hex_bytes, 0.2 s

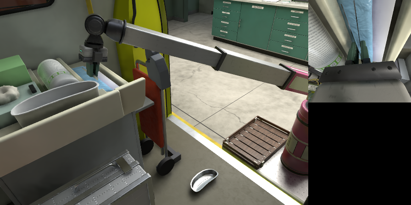R -275 379 777, -25 95 -19, 76 31 57, 10. Camera 1118, -4 57 82, 100 8 0

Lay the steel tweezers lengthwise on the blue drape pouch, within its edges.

7FD7F180A800800800FEF
